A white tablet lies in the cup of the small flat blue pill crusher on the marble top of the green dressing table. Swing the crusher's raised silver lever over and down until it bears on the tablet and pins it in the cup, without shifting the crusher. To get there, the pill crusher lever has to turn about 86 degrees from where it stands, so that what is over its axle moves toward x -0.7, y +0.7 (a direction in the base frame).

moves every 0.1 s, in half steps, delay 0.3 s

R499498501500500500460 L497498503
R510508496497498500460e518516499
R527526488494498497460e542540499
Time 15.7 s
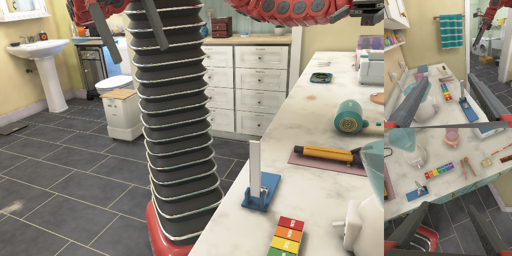C524 R478522381531590470419509442080e441485441 L588520426432512427427501568080e604520514

R550548481489496494460e575568504
R572566474485494492460e600588513
R586578475479494492464e618598524
R594586481479494492500e623604530
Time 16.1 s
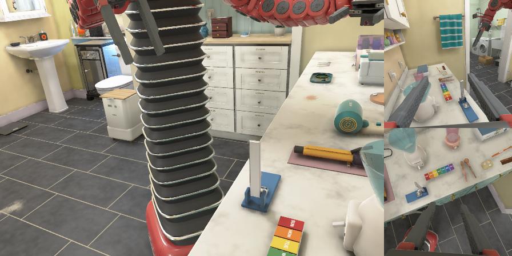C524 R480524380532590469419508441044e443487440 L588520426432512427427501568080e604520514

R594590486479496492500e616606537
R595590491478496494500e605604539
R594592495478494494500e586606540
R595592496478494494500e571598544 L497496503
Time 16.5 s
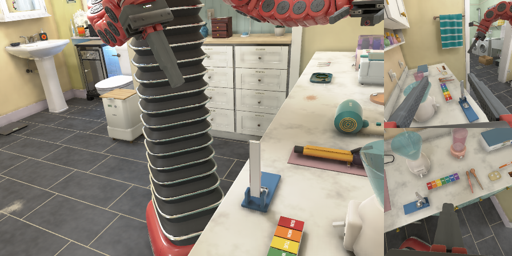C524 R494537375538584462422507437000e460502443 L588520426432512427427501568080e604520514

R584582496479494492500e550582541 Le503500497
R570570495482496492500
R547546495486498494500
R526526498
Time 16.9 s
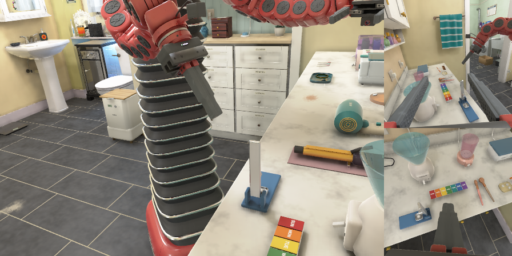C524 R510552374543578454425502434000e475518449 L588520426432512427427501568080e604520514

hold
hold
R497496500
hold
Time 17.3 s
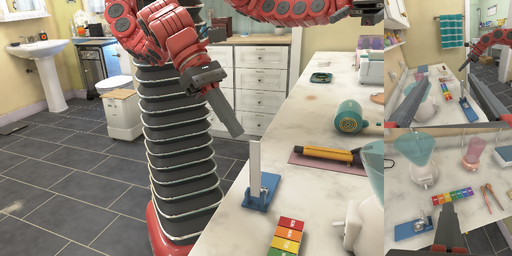C524 R518560374546573450426500433000e479526454 L588520426432512427427501568080e604520514

hold
hold
R496496501
R494494503
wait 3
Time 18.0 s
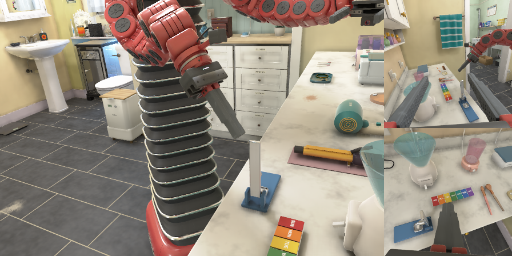C524 R518560373546573449426500433000e480527455 L588520426432512427427501568080e604520514

R504510504
R512524510
R518538516
R521544519
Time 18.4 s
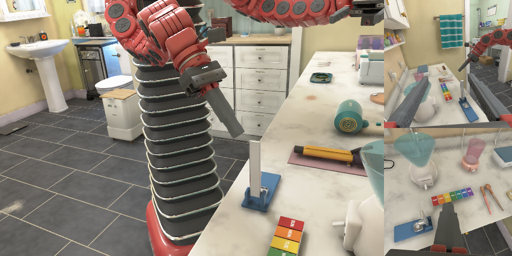C524 R518560374546573449426500433000e480527455 L588520426432512427427501568080e604520514

R522544523
R520540528
R520528533
R519516535
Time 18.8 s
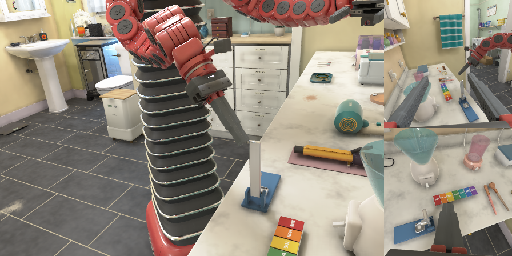C524 R521566376546573449426500433000e481530457 L588520426432512427427501568080e604520514

R520508539
R521504543
R522506550
R528510556
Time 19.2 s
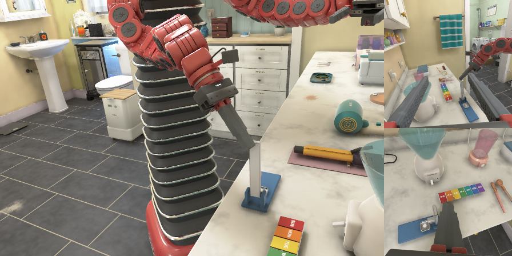C524 R525571381546573449426500433000e485534462 L588520426432512427427501568080e604520514

R529518563
R533528568e532528563
R534540572e526538566
R532548569e520542566
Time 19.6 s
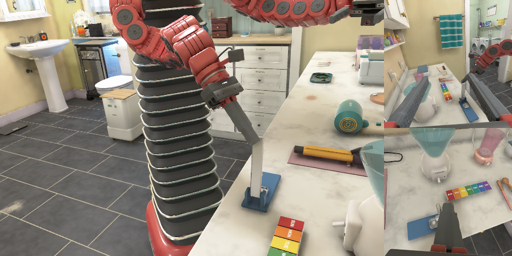C524 R529572388546573449426500433000e490535470 L588520426432512427427501568080e604520514

R530558565e516538564
R525570559
R521572549
R516568537
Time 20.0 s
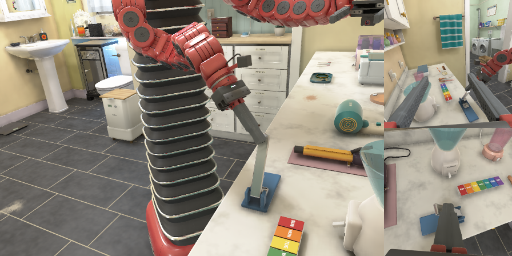C524 R534579400546573449426500433000e495540481 L588520426432512427427501568080e604520514

R510558526
R506548519
R501532510e498510507
R500522508
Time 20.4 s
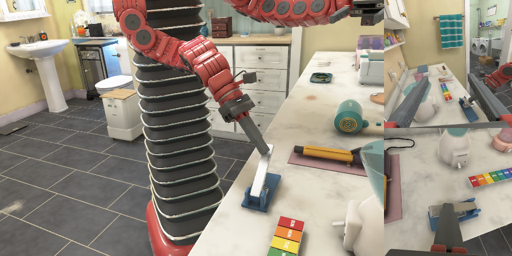C524 R538591407546573449426500433000e496546490 L588520426432512427427501568080e604520514

R498512504
hold
R500502503
hold
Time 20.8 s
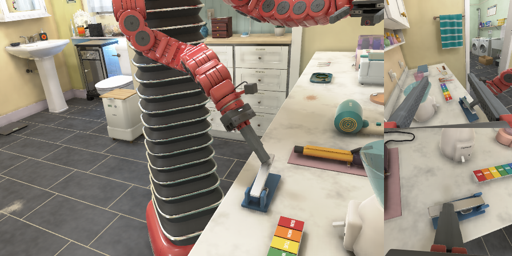C524 R539596409546573449425500433000e496549492 L588520426432512427427501568080e604520514

hold
hold
hold
hold
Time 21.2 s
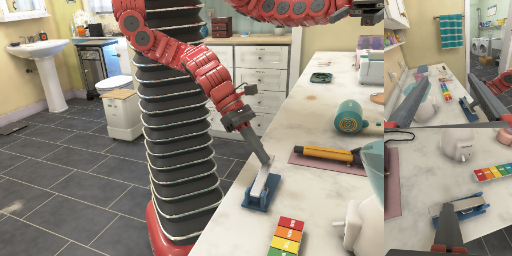C524 R539597409546573449426500433000e496549493 L588520426432512427427501568080e604520514

R497490500
R496480498
R492458500
R487436501
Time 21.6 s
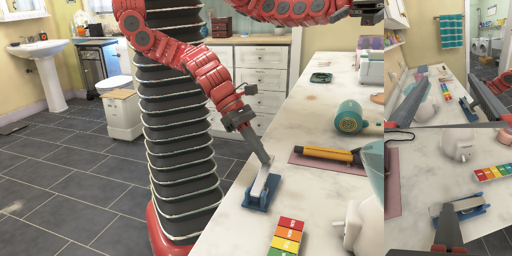C524 R539597409546573449426500433000e496549493 L588520426432512427427501568080e604520514

R477414513e510468507
R471400524500500500540e508472512
R469398537500500500540
R470402541499500499540
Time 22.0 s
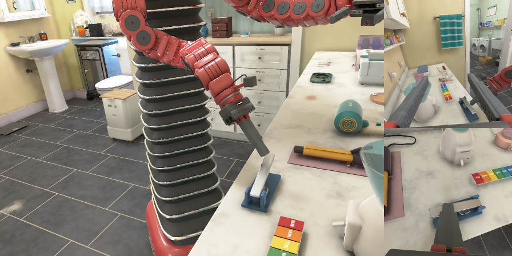C524 R538590409546573449426500433000e497546493 L588520426432512427427501568080e604520514

R472420540500500500540
R478440535500500500540
R485464522501500501540
R492482512500500500527
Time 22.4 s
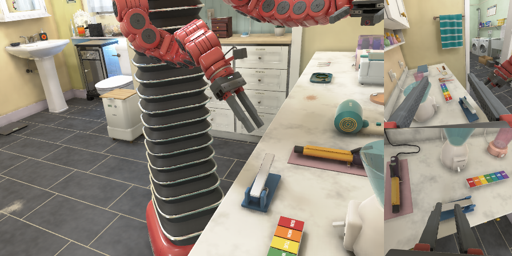C524 R533575415546573449426500433032e498541496 L588520426432512427427501568080e604520514

hold
hold
hold
hold
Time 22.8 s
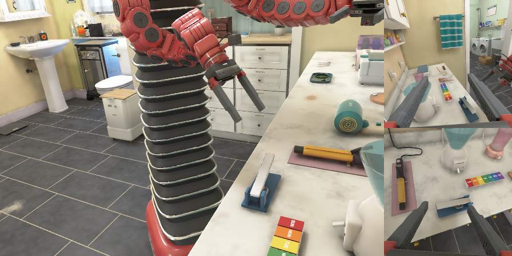C524 R531569418546573449426500433080e499538499 L588520426432512427427501568080e604520514

hold
hold
hold
hold
